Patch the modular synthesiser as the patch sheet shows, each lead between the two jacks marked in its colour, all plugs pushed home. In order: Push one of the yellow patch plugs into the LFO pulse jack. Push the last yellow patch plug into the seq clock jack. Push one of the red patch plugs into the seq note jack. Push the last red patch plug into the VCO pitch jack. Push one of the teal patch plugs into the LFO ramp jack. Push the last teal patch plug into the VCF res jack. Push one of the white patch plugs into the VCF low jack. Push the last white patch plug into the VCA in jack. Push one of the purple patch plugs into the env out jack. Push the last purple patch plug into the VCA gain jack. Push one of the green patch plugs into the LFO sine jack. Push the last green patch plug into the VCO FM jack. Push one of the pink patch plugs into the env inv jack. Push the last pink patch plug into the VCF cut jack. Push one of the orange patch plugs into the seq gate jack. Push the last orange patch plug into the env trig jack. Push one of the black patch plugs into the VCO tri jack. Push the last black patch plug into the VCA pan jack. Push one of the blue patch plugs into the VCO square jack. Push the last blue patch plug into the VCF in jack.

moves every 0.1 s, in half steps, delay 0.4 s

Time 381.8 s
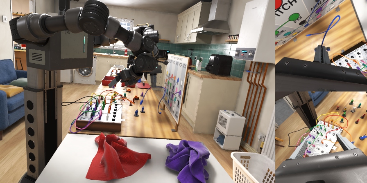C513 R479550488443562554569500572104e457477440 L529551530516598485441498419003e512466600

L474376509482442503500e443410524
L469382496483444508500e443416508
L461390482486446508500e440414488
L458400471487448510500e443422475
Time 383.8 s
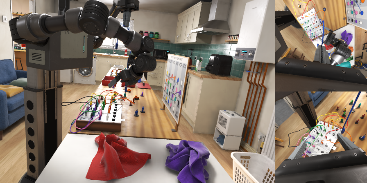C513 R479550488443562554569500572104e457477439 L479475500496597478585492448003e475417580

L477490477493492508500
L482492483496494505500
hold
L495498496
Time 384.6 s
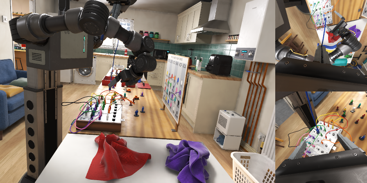C513 R479550488443562554569500572104e457477439 L468470489486594469592500460003e478420575

hold
hold
R500502500
hold
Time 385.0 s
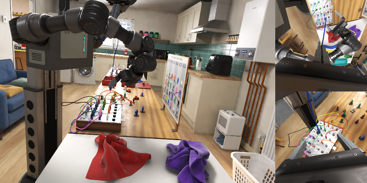C513 R479550488443562554569500572104e457477439 L468470489486594469592500460003e478420575

hold
hold
hold
hold
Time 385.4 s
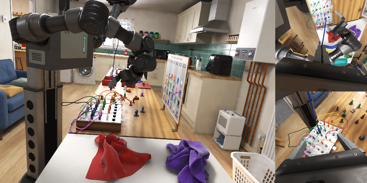C513 R479551488443562554569500572104e457477439 L468470489486594469592500460003e478420575

hold
hold
R489498508
R477498520
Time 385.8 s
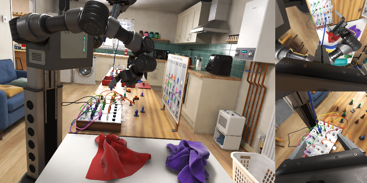C513 R479551488443562554569500572104e457477439 L468470489486594469592500460003e478420575

R463496533
R456496541
R454496545
R456498541500500500476
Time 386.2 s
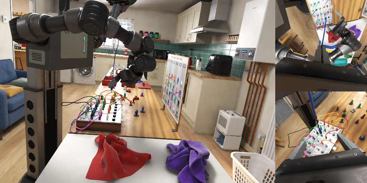C513 R477551489443562554569500572104e456478437 L468470489486594469592500460003e478420575

R465496534
R475496524
R485498514
hold
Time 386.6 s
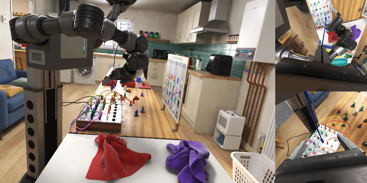C513 R469550497443562554569500573104e453484430 L468470489486594469592500460003e478420575

hold
R502500499500500500460
R500500500500500500460
R500500500500500500460
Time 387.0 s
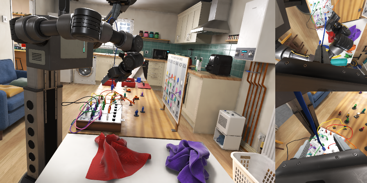C513 R465550500443562554569500573080e452486428 L468470489486594469592500460003e478420575

R500500500500500500462
hold
hold
R500500500499500498500
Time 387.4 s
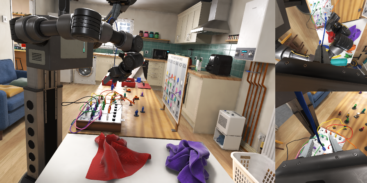C513 R465550500443562554569500573038e452486428 L468470489486594469592500460003e478420575

R500506500495500494500
R500512500488500487500
R502518499480500480500
R503520498476500475500
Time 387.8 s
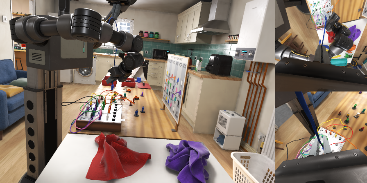C513 R466550500443562554569500572014e452486428 L468470489486594469592500460003e478420575

R505522496475500474500
R505520496476500475500
R505516496480500477500
R503512498485500484510
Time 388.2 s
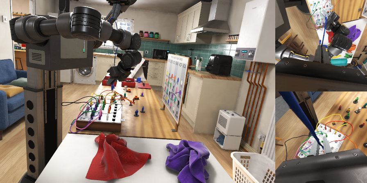C513 R466553500451574546569500572014e452483427 L468470489486594469592500460003e478420575

R502508499491500492500
hold
hold
hold
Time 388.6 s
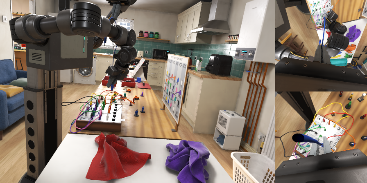C513 R467556499463586536569500572014e452480428 L468470489486594469592500460003e478420575

hold
hold
hold
hold
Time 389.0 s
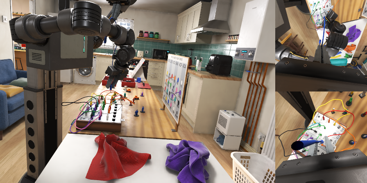C513 R467557499463587534569500572024e452480429 L468470489486594469592500460003e478420575

R503502498499500498500
R508504497
R508504497499500498500
hold
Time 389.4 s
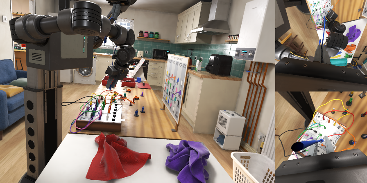C513 R467557499463587534569500572024e452480429 L468470489486594469592500460003e478420575

hold
R500500500499500498476
hold
hold
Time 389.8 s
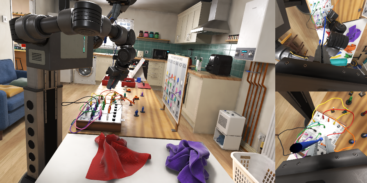C513 R468557499464587534569500572024e453480429 L468470489486594469592500460003e478420575

hold
hold
hold
hold
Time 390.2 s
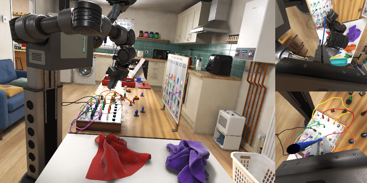C513 R468557499465587533569500572009e453480429 L468470489486594469592500460003e478420575

hold
L494506515500492500500
R497500500 L486514531502482499500
R484502502501506502500 L477526555504470499500
R466504505501512502500 L469532571504462499500e517506552
R444508505500520500500e475522451 L461542587507454500500e516506561
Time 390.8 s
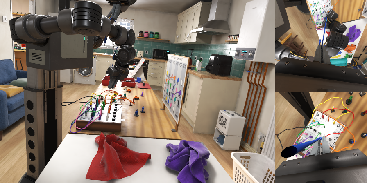C513 R468557499465587533569500572009e453480429 L468470489486594469592500460003e478420575

R428510504500526500500e468526441 L461552595509448498500e514506558
R412512507502532499500e462534436 L482572589513446500500e519514538
R408518507501534502500 L512590569517450502500e528524514
R422532504501528502500 L550600532518462504500e538536484
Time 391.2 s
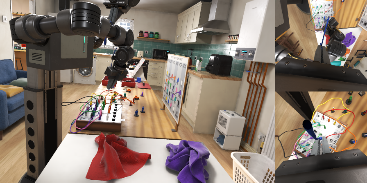C513 R464558499466587535573500569009e450482424 L463476500494595468598500480003e482422585

R446546501501520502500 L574598499517476502500e534534469
R467546500501514502500 L585596483515486504500e527530462
R480536500 L583588480514488502500e524532459
R488518501500504500500 L572576483511490502500e527536459
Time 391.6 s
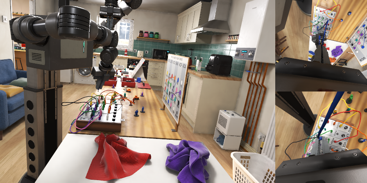C513 R447561501475587542585500552009e443490414 L461490516503597476599500514003e487426589

L561562484508492501500
L546546488506494501500
L531534491506496501500
L516518495
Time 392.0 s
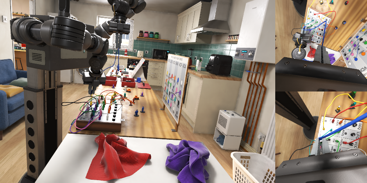C513 R441569500478587544589500545009e442497411 L477508513503599487597501525003e492433582

R500500500
hold
hold
hold
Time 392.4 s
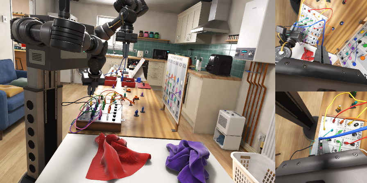C513 R441569501478587544590500545009e442497411 L485517511502600491596501528003e495437577

hold
hold
hold
hold
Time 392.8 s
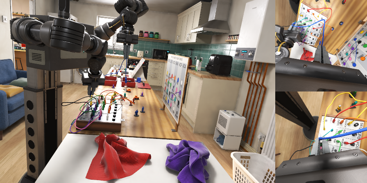C513 R441569501478587544590500545009e442497411 L485517511502600491596500528003e495437577

hold
hold
hold
hold
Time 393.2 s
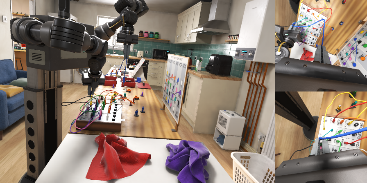C513 R441569501478587544590500545009e442497411 L485517511502600491596500528003e495437577

hold
hold
hold
hold
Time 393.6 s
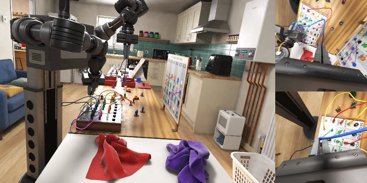C513 R441569501478587544590500545009e442497411 L485517511502600491596500528003e495437577

hold
R498502501 L500502500
R498518501 L500514500
R498536501 L500530500
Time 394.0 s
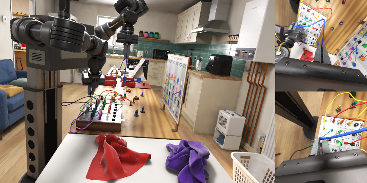C513 R441569501478587544590500545009e442497411 L485517511502600491596500528003e495437577

R498554501 L500548500
R500562503 L500556500
R500554503 L500550500
R498540501 L500536500
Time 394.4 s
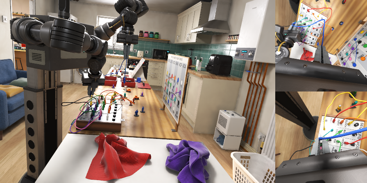C513 R441571501478587544590500545009e442499412 L485519511502600491596500528003e496439576

R498522501 L500520500
R498512501 L498510501
hold
hold
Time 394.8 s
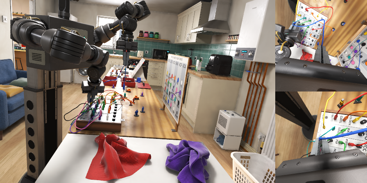C513 R441582501478587544589500545009e442508413 L485528510502600492596500528003e500444574

hold
hold
hold
hold
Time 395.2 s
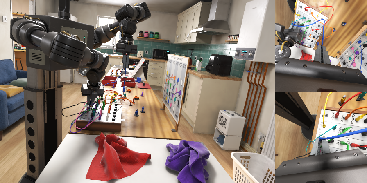C513 R440584501478587544589500545009e442509413 L485530511502600491596500528003e501445574

R501502502
R503506500497500500500
R502510499
R500512500
R500514500
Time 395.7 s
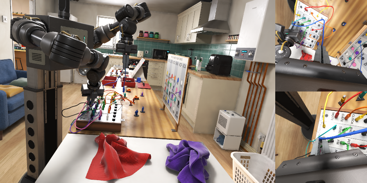C513 R440584501478587544590500545009e442509413 L485530511502600491596500528003e501445574

R500514500
R500516500
R500520500
R500522500
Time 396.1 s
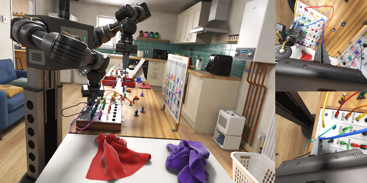C513 R441586501478588543590500545009e442510414 L485530511502600491596500528003e500445574

R500524500
R500524500
R500526500
hold
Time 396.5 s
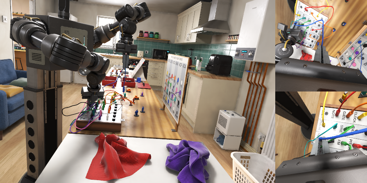C513 R441588501478587543589500545009e442512414 L485530511502600491596500528003e501445574

R500518500
R500508500
R500500500
R500498500
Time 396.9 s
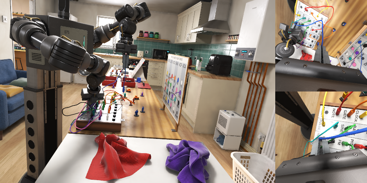C513 R441590501478587544589500545009e441513413 L485530511502600491596500528003e501445574

L502498499
hold
hold
hold
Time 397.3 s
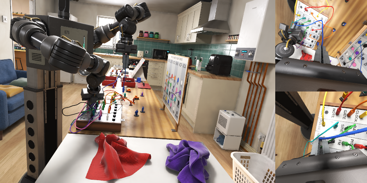C513 R441590501478587544589500545009e441513414 L485530511502600491596500528003e500445574

hold
hold
R502496499
hold
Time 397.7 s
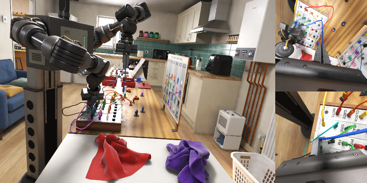C513 R440590501478588543589500545009e442513414 L485530510502600491596500528003e500445574

hold
R502496499500500500510
hold
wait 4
R503494498
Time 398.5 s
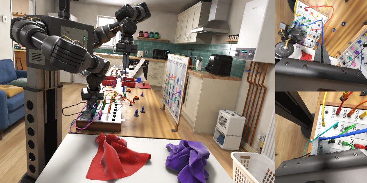C513 R441589501478588543589500545019e442513414 L485530510502600491596500528003e500445574

R506480491e498476491
R509462483e495460484
R512446476e491448479
R515432474
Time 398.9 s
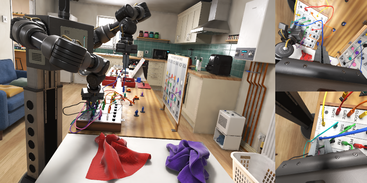C513 R441589501478588543589500545019e442512414 L485530510502600491596500528003e500445574

R515418471
R528414471500506500500
R554420472500516500500
R585438476501528502513
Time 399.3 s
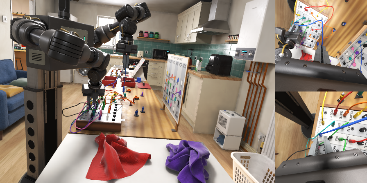C513 R443579497478588543590500545019e440503410 L485530510502600491596500528003e500445574

R609460482501538502500
R619480488501544502526e506486505
R620486489502544499500 Le497494500
R607488489502540499512
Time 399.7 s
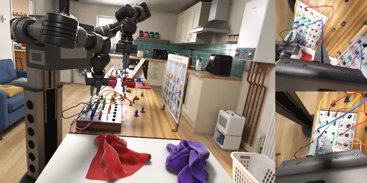C513 R453564492483588545593500536019e437492406 L485530511502600491596500528003e500445574

R590490492502532499500
R570494492500526500513
R552496496499520498500
R533496497499514498500
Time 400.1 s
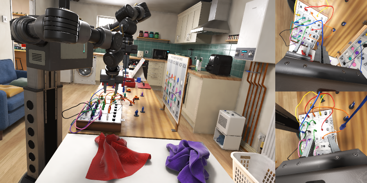C513 R475560489495587549600500509057e439490408 L486530510502600491596500528003e500444574

hold
R504500499
hold
hold
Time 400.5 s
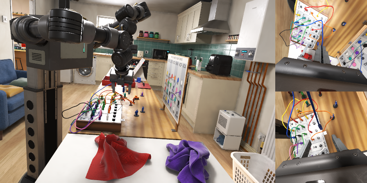C513 R486559488502587549600500495070e441490410 L485530510502600491596500528003e500445574

hold
hold
R498500501
R497502500
hold
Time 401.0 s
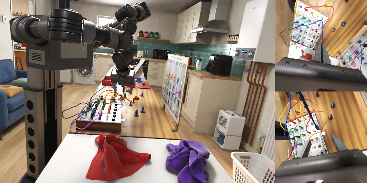C513 R487560488503587549600500494070e441490410 L485530510502600491596500528003e500445574

hold
hold
R500498513500500500487
R499498528497500500473
R499498541496500501500
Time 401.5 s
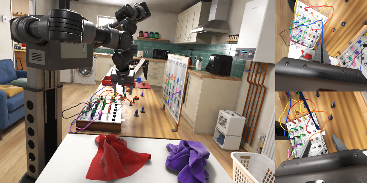C513 R486560488503587549600500494070e441490410 L485530510502600491596500528003e500445574

R499496546493500500467
R500496540
R500496533497500500500
R499500518
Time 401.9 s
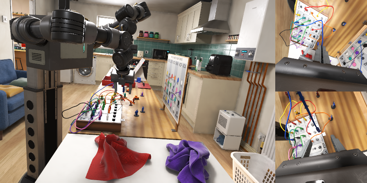C513 R486560492503588548600500494049e443490413 L485530510502600492596500528003e500445574

R499500506
hold
R500500500500500500470
hold
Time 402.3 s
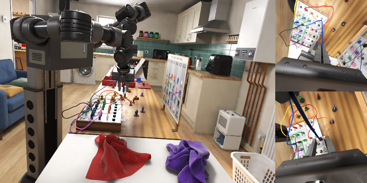C513 R486559499503589546600500494030e447489418 L485530511502600491596500528003e500445574

hold
hold
hold
hold
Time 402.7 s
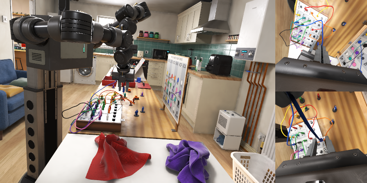C513 R486559499503589546600500494013e447489418 L485530510502600491596500528003e500445574

hold
hold
L500500500500500500523
hold
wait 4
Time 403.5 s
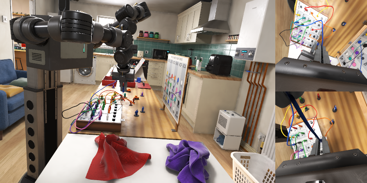C513 R486559499503589546600500494009e447489418 L485530510502600491596500528003e500445574

R494500495500494500500 L498490501
R485500484503486500500 L498474504
R471502469506474501500 L501458512
R462504456510464500500 L505452524
